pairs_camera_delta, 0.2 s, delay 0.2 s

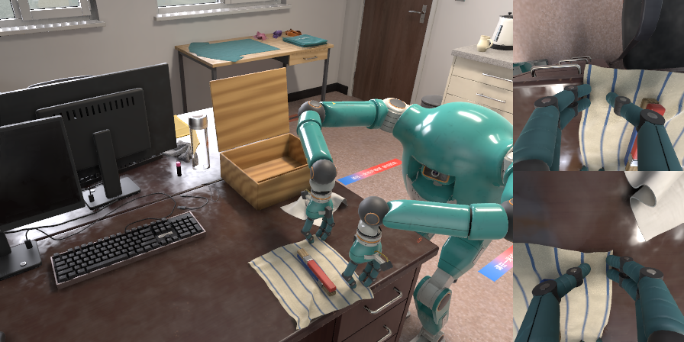R 186 204 1212, -1 86 51, 83 -28 49, 22, tips 0 -20 146, 12 19 147, -12 19 147. L 277 298 1053, -2 86 51, -89 22 -40, 21, tips 0 20 145, 12 -18 147, -12 -19 147. Base. Camera 810, 1 -86 -51

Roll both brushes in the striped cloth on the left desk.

R: position x=+1 y=+4 z=+2 grip=+1 thumb thumb_x=+0 thumb_y=+0 thumb_z=-1 index index_x=+0 index_y=+0 index_z=+0 middle middle_x=+0 middle_y=+0 middle_z=+0 | L: position x=+0 y=+3 z=+2 grip=-1 thumb thumb_x=+0 thumb_y=+1 thumb_z=+1 index index_x=+0 index_y=+0 index_z=+0 middle middle_x=+0 middle_y=+0 middle_z=+0
